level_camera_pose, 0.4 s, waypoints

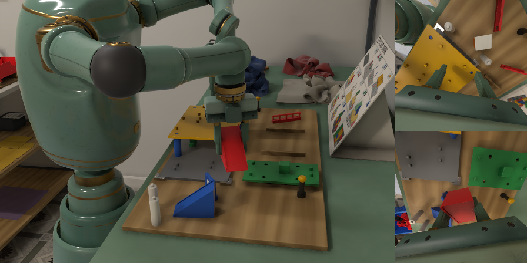R 60 415 901, 1 100 -1, 99 -1 11, 47. L 69 404 1271, 0 100 -1, 96 0 30, 66. Base. Camera 1338, -2 38 92, 100 4 0
R515604475501600499599499511047 L517601568500600499596500530066 B500500500

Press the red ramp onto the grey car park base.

R506609497500600500599500483037 L523607586500600500578500562066
